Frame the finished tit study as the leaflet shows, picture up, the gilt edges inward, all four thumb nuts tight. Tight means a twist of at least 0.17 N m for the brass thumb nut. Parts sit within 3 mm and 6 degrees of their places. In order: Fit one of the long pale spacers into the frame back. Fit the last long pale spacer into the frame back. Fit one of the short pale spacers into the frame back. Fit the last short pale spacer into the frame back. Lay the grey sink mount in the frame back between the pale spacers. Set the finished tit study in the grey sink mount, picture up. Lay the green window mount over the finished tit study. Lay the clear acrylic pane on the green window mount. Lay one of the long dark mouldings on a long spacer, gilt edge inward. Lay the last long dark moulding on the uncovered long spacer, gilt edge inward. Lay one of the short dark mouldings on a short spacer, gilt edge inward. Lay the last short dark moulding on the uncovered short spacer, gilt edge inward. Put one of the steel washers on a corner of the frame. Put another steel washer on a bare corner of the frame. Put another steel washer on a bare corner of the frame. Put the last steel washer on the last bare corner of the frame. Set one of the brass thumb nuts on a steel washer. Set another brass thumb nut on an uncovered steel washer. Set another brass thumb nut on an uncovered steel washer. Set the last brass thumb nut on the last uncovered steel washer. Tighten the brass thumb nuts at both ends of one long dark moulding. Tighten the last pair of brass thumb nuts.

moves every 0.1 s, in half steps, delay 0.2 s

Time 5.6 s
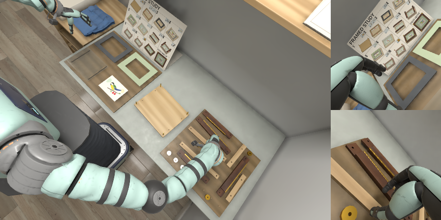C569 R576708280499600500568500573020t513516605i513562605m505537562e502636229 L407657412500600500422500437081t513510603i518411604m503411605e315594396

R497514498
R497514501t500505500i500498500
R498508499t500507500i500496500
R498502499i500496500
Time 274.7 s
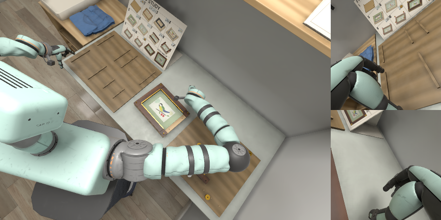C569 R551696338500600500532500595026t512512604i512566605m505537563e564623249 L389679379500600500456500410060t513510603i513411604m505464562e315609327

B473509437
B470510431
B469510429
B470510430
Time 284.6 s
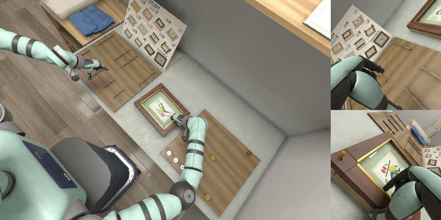C569 R532706308500600501432499573026t513512604i513566605m505537562e529649223 L429678361500600500420500439060t513510603i513411604m505464562e340609347

R490454446500516500500t500500501i500499500m500500501
R484478412499528502500t500504500i500495500m500500499
R480492396499532502500t499500500i500501500m500500501
R477498394499532502500t500501500
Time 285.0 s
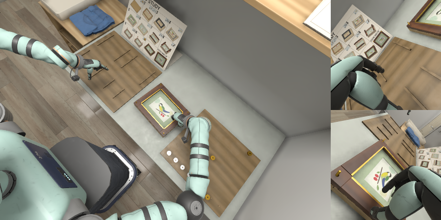C569 R531696300501600501439500579020t513516604i513562605m505537562e534642207 L429679361500600500420500439060t513510603i513411604m505464562e340609347

R477498394499532502500
R478500399499530502500
R482516416499526502500
R486530438499520502500
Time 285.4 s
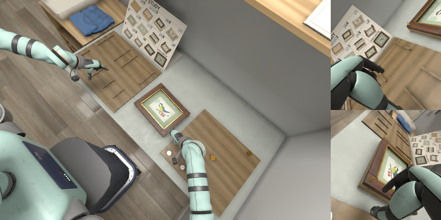C569 R526696274501600500463500593019t513517605i513562605m505537563e534634183 L429678361500600500420500439060t513510603i513411604m505464562e340609347

R492522466
R496506488
hold
hold
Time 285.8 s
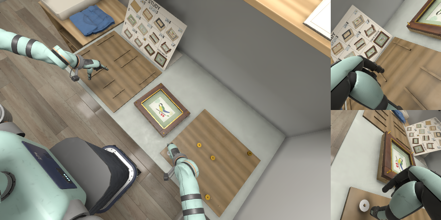C569 R524700266500600500471500596019t513517605i513562605m505537563e532632175 L429678361500600500420500439060t513510603i513411604m505464562e340609347

R498518499500502500500
R498538499
R498540499
R500532500
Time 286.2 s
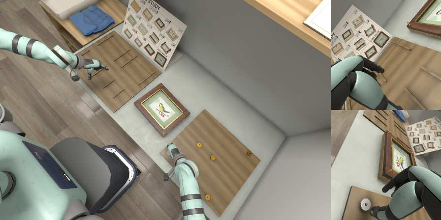C569 R524705266500600500472500596019t513517605i513562605m505537563e532635176 L429678361500600500420500439060t513510603i513411604m505464562e340609347

R500524500
R498516499
R498512499
R497510498t500503500i500498500
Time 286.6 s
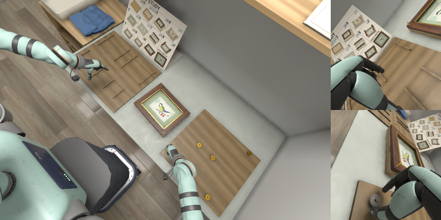C569 R524710266500600500472500596019t513517605i513562605m505537563e531639177 L429678361500600500420500439060t513510603i513411604m505464562e340609347

R497506498t500505500i500496500
R498502499t500505500
Rt500504500i500496500
Rt500501500i499500500
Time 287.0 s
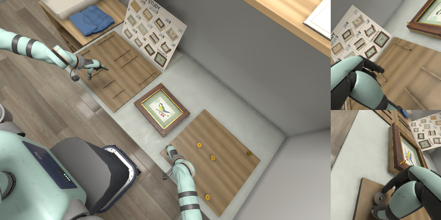C569 R524713266500600500472500596014t513521605i513559605m505537563e531640177 L429678361500600500420500439060t513510603i513411604m505464562e340609347

Rt500504499i500496499m500500499
Rt500501500i500499500
Rt500502499i500498500
Rt500507498i500494499m500500498
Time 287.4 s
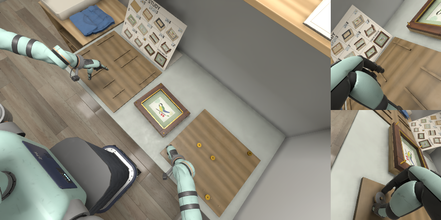C569 R524713266500600500472500596010t513524604i513557605m505537562e531640177 L429678361500600500420500439060t513510603i513411604m505464562e340609347

Rt501513497i502488497m500500497
R499492497t501512497
R498484499i502488497m500500497
R498480499i501489497
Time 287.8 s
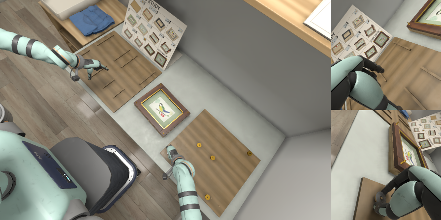C569 R524712266500600500472500596007t513526604i514555605m505537559e531640177 L429678361500600500420500439060t513510603i513411604m505464562e340609347

R498482499t500509497i500491497m500500497
R498488499t500507498i500493498
Rt500505499i500495499m500500497
Rt501504499i501496499
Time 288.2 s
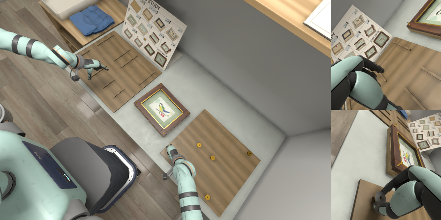C569 R524710266500600500472500596007t513526604i513555605m505537557e531638177 L429678361500600500420500439060t513510603i513411604m505464562e340609347

Rm500501499
R498492499t500502500i500498500m500500501
R498462499m500500502
R496434502t500504499i500495499
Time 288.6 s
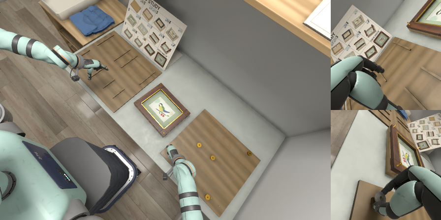C569 R524709266500600500472500596008t513525604i513556605m505537554e531638177 L429678361500600500420500439060t513510603i513411604m505464562e340609347

R482434524t500503499i500496499e509468516
R465450549m500500501
R449470569
R440488583t500502500i501498500m500500502
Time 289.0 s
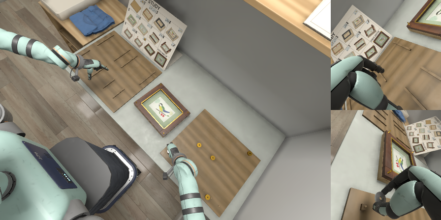C569 R520697271500600500472500596009t513525604i512556605m505537556e533632180 L429678361500600500420500439060t513510603i513411604m505464562e340609347

R438496586m500500503
R438498586502500501500
R435496587t500502500i500498500m500500502
R435496587
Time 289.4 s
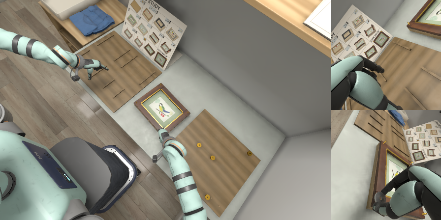C569 R508696290500600499472500596009t513525605i513556606m505537559e535640199 L429678361500600500420500439060t513510603i513411604m505464562e340609347

R435498587t500501500m500500501
R438498586m500500501
R438498586i500499499
R438498586m500500501
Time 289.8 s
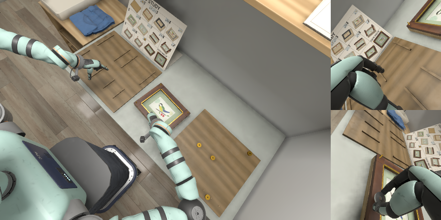C569 R495696307500600499472500596009t513525605i513556606m506536560e531645221 L429678361500600500420500439060t513510603i513411604m505464562e340609347

R436496585
R440502580
R455522561
R471538541
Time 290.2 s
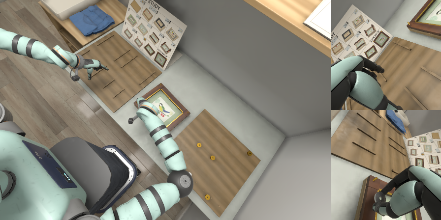C569 R480696329500600499472501596009t513525605i513556605m506536561e521647241 L429678361500600500420500439060t513510603i513411604m505464562e340609347

R486528517
R499510502
hold
hold
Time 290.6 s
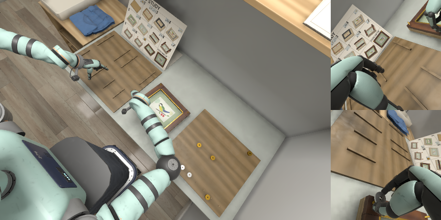C569 R476702335500600500472500596009t513525605i513556605m506536561e516651247 L429678361500600500420500439060t513510603i513411604m505464562e340609347

R499498497
hold
hold
R502500497
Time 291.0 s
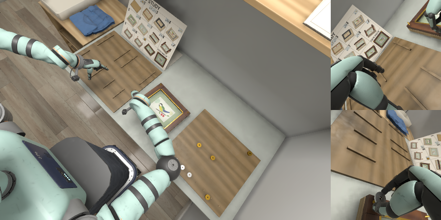C569 R476702335500600500472500596009t513525605i513556605m506536561e516651246 L429678361500600500420500439060t513510603i513411604m505464562e340609347

hold
hold
R501498498
R500500500
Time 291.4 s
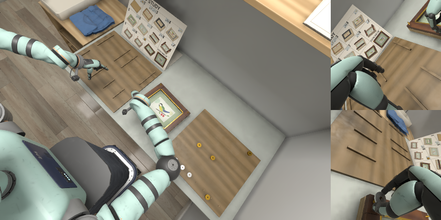C569 R477703335500600500472500596009t513525605i513556605m506536561e516651246 L429678361500600500420500439060t513510603i513411604m505464562e340609347

hold
R498500496
R499498494
R500498493
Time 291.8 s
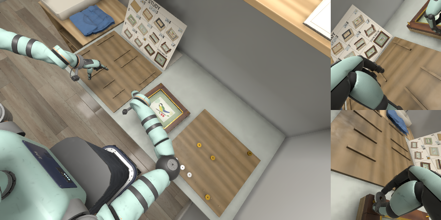C569 R476703335500600500472500596009t513525605i513556605m506536561e516651246 L429678361500600500420500439060t513510603i513411604m505464562e340609347

hold
R501498498
R503498499
R500498500
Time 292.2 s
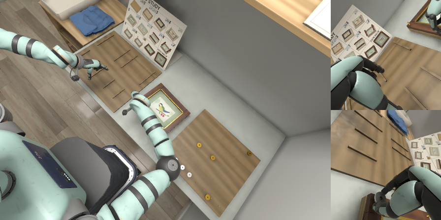C569 R477703334500600500472500596009t513525605i513556605m506536561e516652246 L429678361500600500420500439060t513510603i513411604m505464562e340609347

hold
R498498496
R499498494
hold
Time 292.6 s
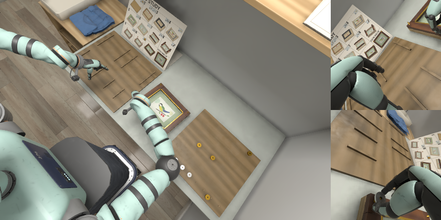C569 R476704335500600500472500596009t513524605i513556605m506536561e516652246 L429678361500600500420500439060t513510603i513411604m505464562e340609347

hold
R501496498
hold
hold
hold
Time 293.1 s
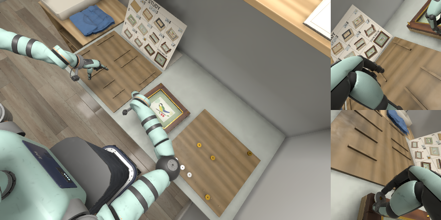C569 R477704335500600500472500596009t513524605i513556605m506536561e516652246 L429678361500600500420500439060t513510603i513411604m505464562e340609347

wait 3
R501496496
hold
hold
R499498497
hold
R499500497
R499502497
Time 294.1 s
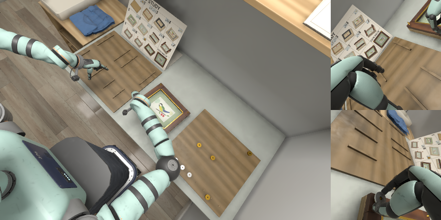C569 R477704334500600500472500596009t513524605i513556605m506536561e516652246 L429678361500600500420500439060t513510603i513411604m505464562e340609347

R499502497
R499502497
R499504497
R499504497i500499500
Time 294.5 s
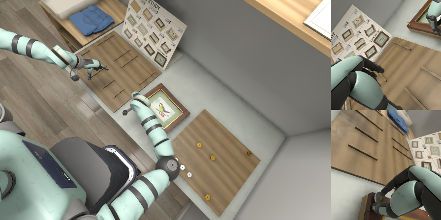C569 R477705334500600500472500596009t513524605i513556605m506536561e515652246 L429678361500600500420500439060t513510603i513411604m505464562e340609347

Rt500501500
R499498497t500499500i500501500
Rt500498500
Rt500497500i500502500
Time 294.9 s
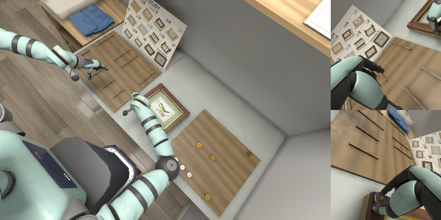C569 R477706334500600500472500596010t513524605i513557605m506536561e515653246 L429678361500600500420500439060t513510603i513411604m505464562e340609347

Rt500496500i500503500
Rt500491500i500506500
Rt500491500i500504500m500500501
Rt500492499i500502500
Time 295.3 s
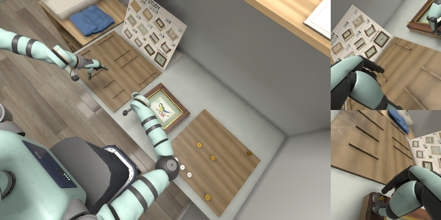C569 R477706335500600500472500596015t513521605i513560605m506536561e515653246 L429679361500600500420500439060t513510603i513411604m505464562e340609347

Rt500498500
hold
Rt500502500
hold
Rt500502500
Rt500501500
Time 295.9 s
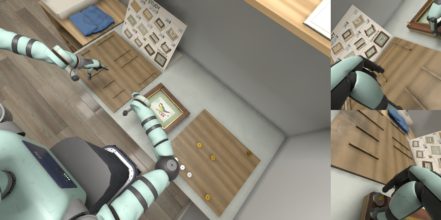C569 R477706334500600500472500596021t513516605i513562605m506536562e515653246 L429678361500600500420500439060t513510603i513411604m505464562e340609347

R499494497
R499476497
R503456492t500501500
R515452474500504500500i500499500
R532456452500508500500
R548472431500512500500
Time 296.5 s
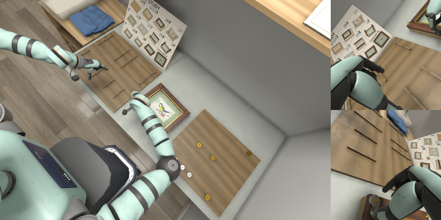C569 R477700333500600500472500596020t513517605i513562605m506536562e518649244 L429679361500600500420500439060t513510603i513411604m505464562e340609347

R560490417500516500500
R564498411499518502500
R562498409497516501500
R561498411498516499500
